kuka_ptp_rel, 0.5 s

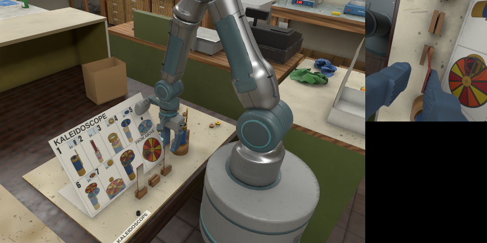R joints -7 26 140 0 14 90, 371 40 153, 0 0 -100, 99 11 0, 22. Torso joints 265. Camera -224 640 849, 54 -62 -57, -73 -68 5

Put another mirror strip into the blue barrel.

PTP_REL {A1 -0.13, A2 0.25, A3 0.01, A4 0.00, A5 -0.17, A6 0.13}
GRIP(0.0)
